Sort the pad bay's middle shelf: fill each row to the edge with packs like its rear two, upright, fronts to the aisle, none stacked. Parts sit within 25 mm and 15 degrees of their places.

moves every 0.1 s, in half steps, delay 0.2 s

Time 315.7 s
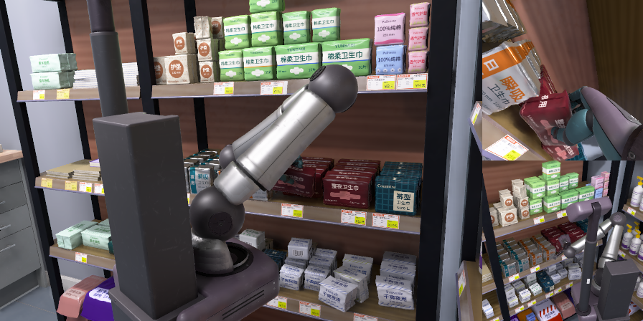C515 R529593535569570518533447578031t516520625i521566625m504565626r487561622l473561609e542523453

R505528509
R504522507
R502514506501502502500t499503500i500502501m500502500r500502500l499504501
R501506502t499495500i500510501m500511500r500511500l500512502
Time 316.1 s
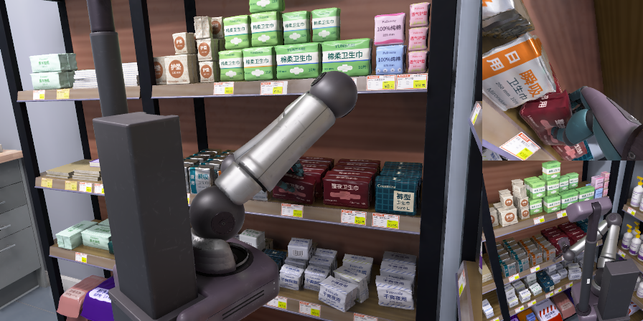C515 R530599537569570518533447578031t516520625i521566625m504565626r487561622l473561609e544526458

Rt499489499i500517500m500518500r501516500l500521501
R500500497500500500500t499488499i500517499m500518499r501520499l500518500
Rm500511499r501518499l501513498
Rr500510499l500508498
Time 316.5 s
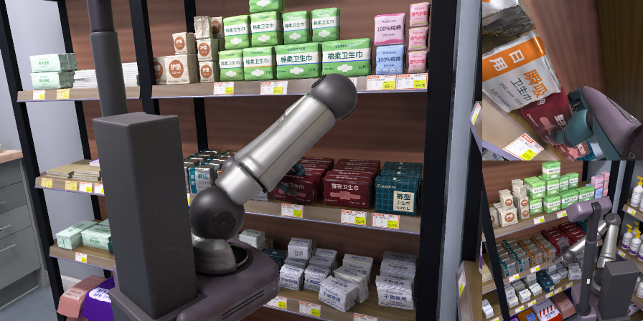C515 R530600537569570518534447577055t515512625i521582626m504582626r487577622l472580611e544527459

Ri500501500
hold
hold
hold
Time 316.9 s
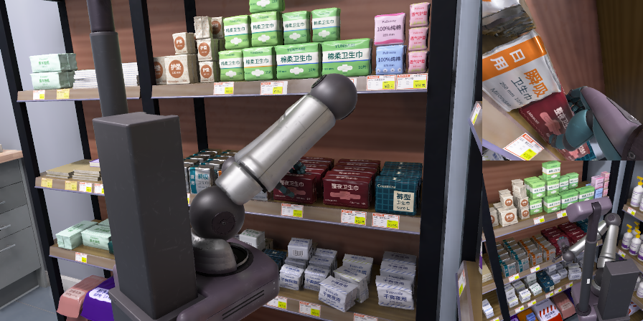C515 R530600537569570518534447578064t515507624i521586625m504586625r488587621l472588609e544527460

hold
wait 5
R500488497
R500478497
R500468497
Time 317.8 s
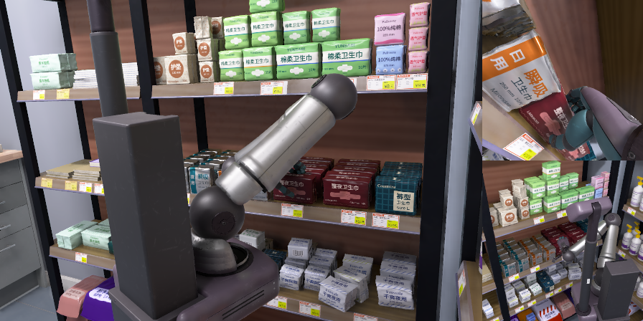C515 R530600537569570518534447578064t515507624i521586625m504586625r488587621l472588609e544527459

R500464497t500495500i500506500m500506500r500505500l501503500
R501460492501496507500t500492500i500508500m500508500r500508500l501505499e500482445
R500458482499492517500e506488413
R501456470499488527500l499505498e516498378
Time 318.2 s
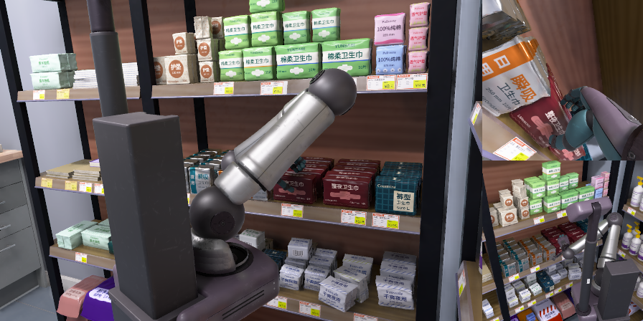C515 R530594537568571518534447578073t515503624i521591626m504591625r487591622l473591608e542523454

R501454462499486535500l499503499
R502452459500484540500
R502450456501484541500
R503448455504484541500
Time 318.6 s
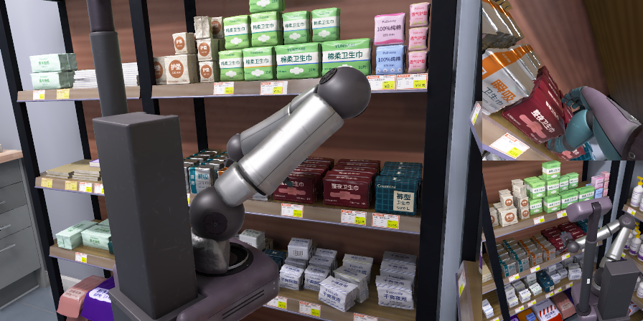C515 R530587532553582522537455581080t515499624i521594625m504594625r488595621l472595607e545525432

R503448455504484541500
R503448455505484543500
R502448453505484543500
R503450452505486543500
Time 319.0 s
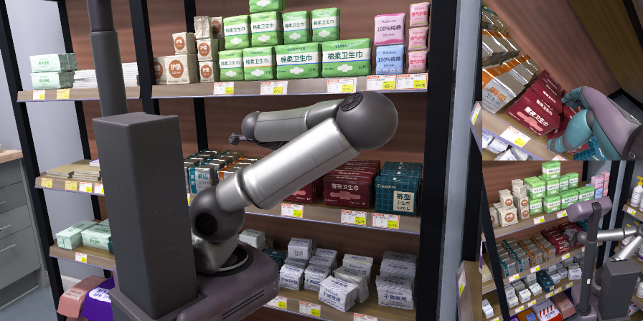C515 R529579525529592527540462584080t515499624i521594625m504594625r488595621l472596607e548537409

R503450452505486543500
R502452453505486543500
R502454453507486544500
R503456455505488543500e511586470
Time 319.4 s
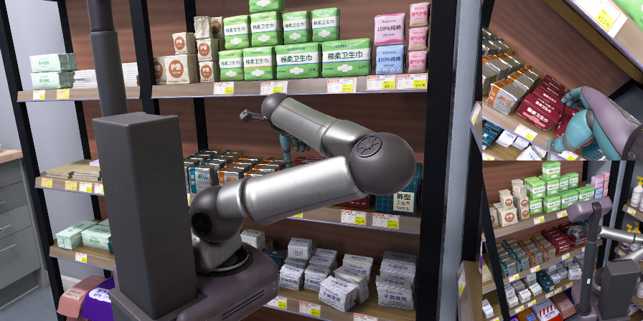C515 R529571517503595532541470586080t515499624i521594625m504594625r488595621l472596607e549552395

R503460458504488541500
R502468466503490534500
R502478475501494526500
R500486484502496514500
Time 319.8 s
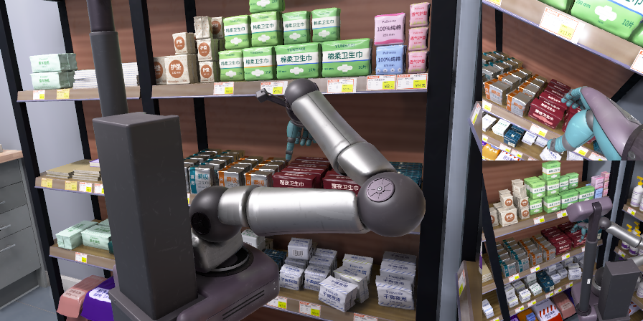C515 R528564510478591535542477588080t515499624i521594625m504594625r488595621l472596607e551565391

R499494493501498507500
hold
hold
hold
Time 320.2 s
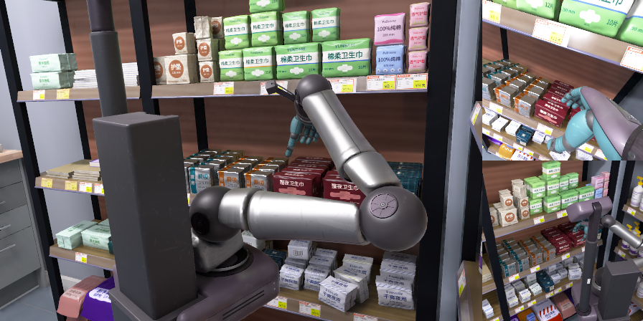C515 R528563508472589535542479588080t515499624i521594625m504594625r488595621l472596607e551568390

hold
hold
R497500500
hold
hold
R498500501
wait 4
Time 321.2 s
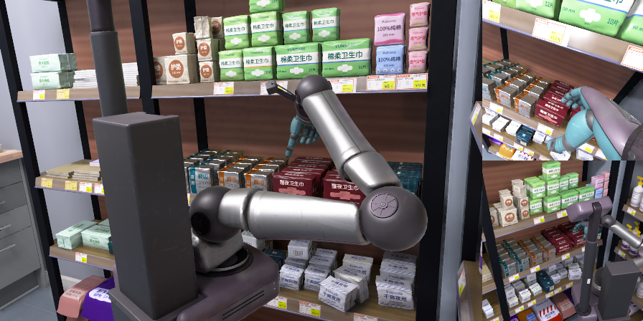C515 R528563509471589535542479588080t515499624i521594625m504594625r488595621l472596607e551568390

hold
hold
hold
hold
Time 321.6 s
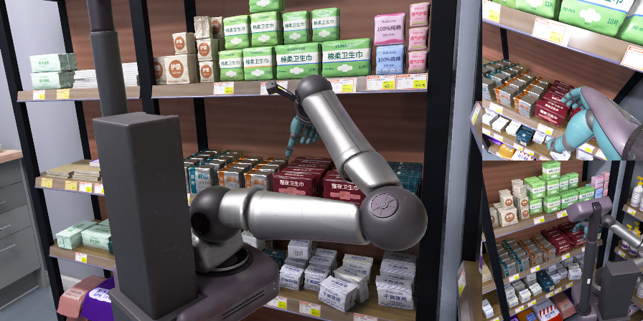C515 R528563509471589535542479588080t515499624i521594625m504594625r488595621l472596607e551568390

hold
hold
hold
hold
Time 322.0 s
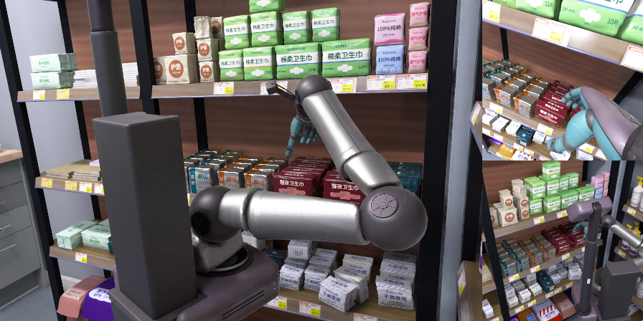C515 R528563509471589535542479588080t515499624i521594625m504594625r488595621l472596607e551568390

done
